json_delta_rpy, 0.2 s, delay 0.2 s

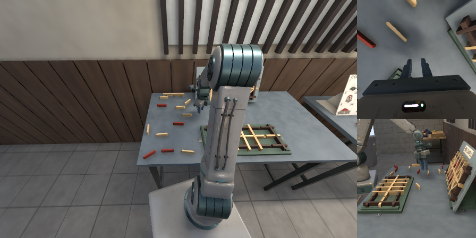R 529 -181 79, 12 -9 -99, 56 -81 15, 24. Base. Camera 0 127 622, 66 -19 -73, -28 -96 0

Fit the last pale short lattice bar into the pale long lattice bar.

{"arm": {"position": {"x": 44.5, "y": 14.2, "z": -0.1}, "rotation": {"roll": -0.4, "pitch": -0.9, "yaw": 6.0}}}
